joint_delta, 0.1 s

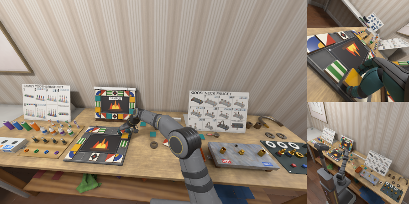R joints -17 44 26 71 18 47 -67, 465 384 45, 0 2 -100, 1 100 2, 39, tips 13 15 104, 18 66 105, 4 66 105. Torso joints 363. Base. Camera 28 165 615, 83 5 -55, 7 -100 0

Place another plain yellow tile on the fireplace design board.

R503509501506501488491485t501517496i500488498m499494498 B500500500
